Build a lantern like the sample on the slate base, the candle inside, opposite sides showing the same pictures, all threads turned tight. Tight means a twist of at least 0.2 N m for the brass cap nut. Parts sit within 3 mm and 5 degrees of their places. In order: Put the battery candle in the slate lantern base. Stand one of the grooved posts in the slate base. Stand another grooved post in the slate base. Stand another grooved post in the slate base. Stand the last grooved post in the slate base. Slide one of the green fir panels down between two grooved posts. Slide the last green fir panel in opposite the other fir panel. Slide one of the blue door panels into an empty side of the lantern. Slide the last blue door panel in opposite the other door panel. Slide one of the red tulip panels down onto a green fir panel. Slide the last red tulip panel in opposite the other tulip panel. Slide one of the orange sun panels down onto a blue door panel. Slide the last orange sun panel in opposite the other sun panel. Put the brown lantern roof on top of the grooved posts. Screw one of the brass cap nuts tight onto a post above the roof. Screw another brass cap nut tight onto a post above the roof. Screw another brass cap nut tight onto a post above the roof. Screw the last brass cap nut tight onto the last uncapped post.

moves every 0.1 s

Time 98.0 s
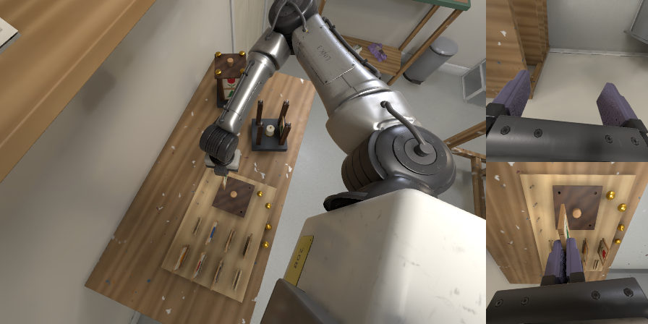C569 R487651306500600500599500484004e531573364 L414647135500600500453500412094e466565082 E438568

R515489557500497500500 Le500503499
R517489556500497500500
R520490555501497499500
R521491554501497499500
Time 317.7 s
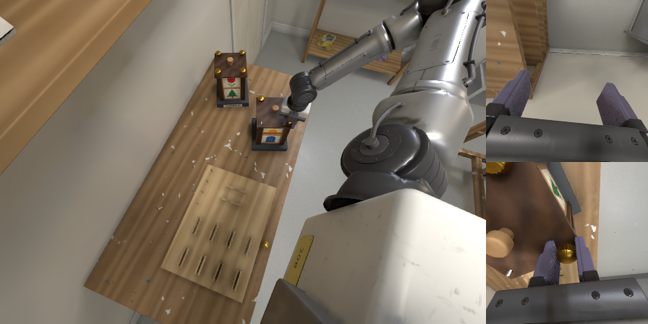C569 R547663356500600500591500458025e604558353 L414646135500600500453500412094e466565082 E438568

R499500500500559500500
R499500500500558500500
R499500500500558500500e502503499
R499500500500559500500
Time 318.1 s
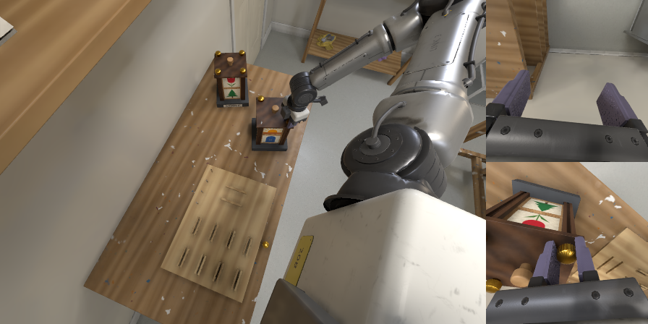C569 R547663356500600500529500404025e604558353 L414646135500600500453500412094e466565082 E438568

R499500500500559500500
R499500500500558500500
R499500500500559500500
R499500500500559500500e504505498
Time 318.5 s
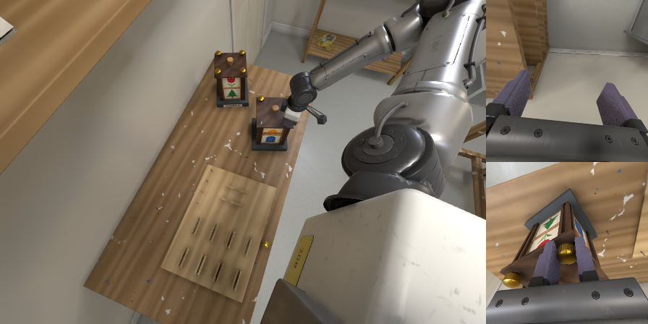C569 R547663356500600500449500414025e605559353 L414646135500600500453500412094e466565082 E438568

R499500501500559500500
R499500501500559500500
R499500501500558500500
R499500501500558500500
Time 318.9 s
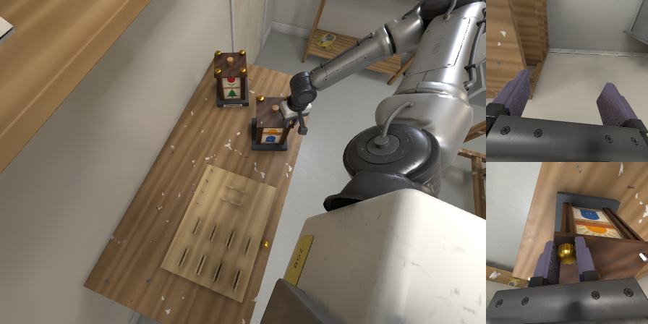C569 R547663356500600500402500481025e606560352 L414646135500600500453500412094e466565082 E438568

R500500501500559500500
R500500501500559500500
R500500501500559500500
R500500501500558500500
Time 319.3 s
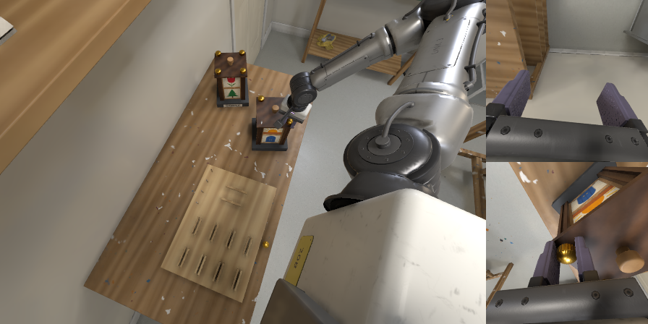C569 R547663356500600500420500560025e606560352 L414646135500600500453500412094e466565082 E438568

R500500501500555500500
R500500500500536500500
hold
hold
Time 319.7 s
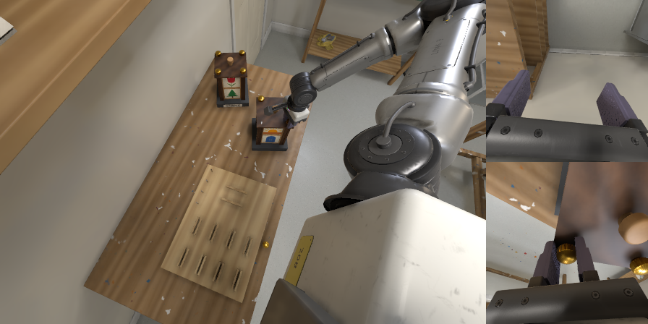C569 R547663356500600500461500592025e606560352 L414646135500600500453500412094e466565082 E438568

R500500500500500500500
hold
R500500500500501500510
R500500500500502500507
R500500500500500500500
R500500500500481500500e502502499
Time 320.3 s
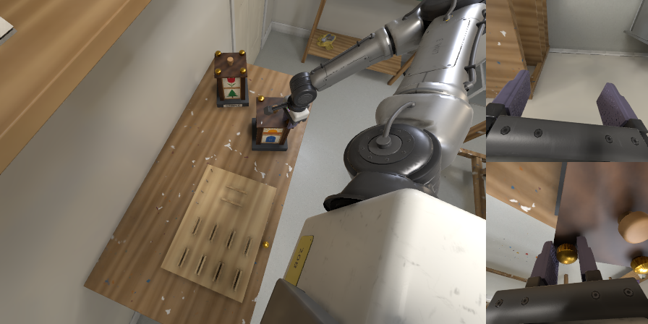C569 R547663356500600500463500593029e606560352 L414646135500600500453500412094e466565082 E438568

R500500500500460500500
R500500501500449500500
R500500501500447499500
R500500500500446499500
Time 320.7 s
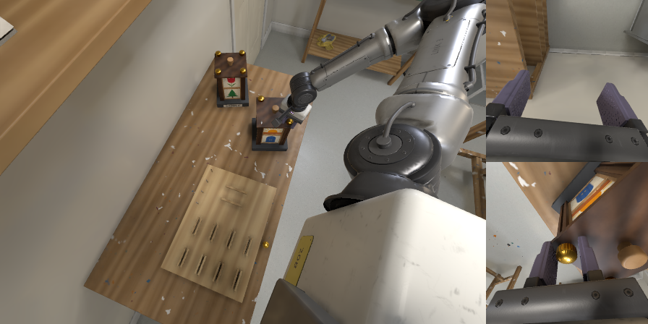C569 R547663356500600500414500551032e606560352 L414646135500600500453500412094e466565082 E438568

R500500499500446500500
R500500500500446500500
R500500500500446500500e500500500
R499500500500446500500
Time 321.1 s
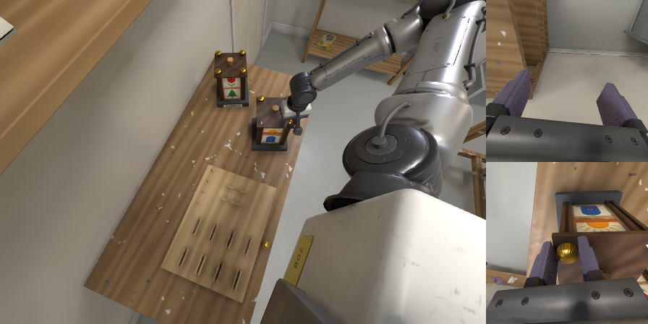C569 R547663356500600500403500477032e605560352 L414646135500600500453500412094e466565082 E438568

R500500500500446500500
R500500500500446500500
R500500500500446500500
R500500500500446500500
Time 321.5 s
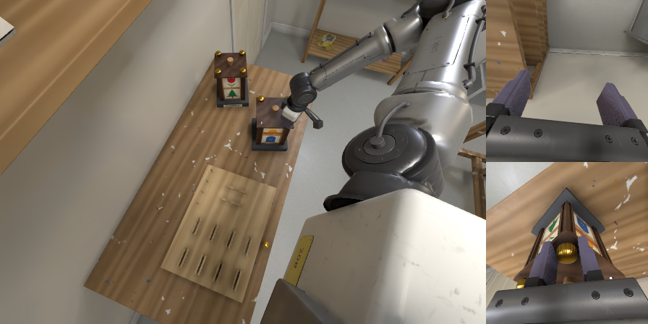C569 R547663356500600500439500421032e605559353 L414646135500600500453500412094e466565082 E438568

R500500500500446500500
R500500500500447500500e500500500
R500500500500447500500
R500500500500446500500
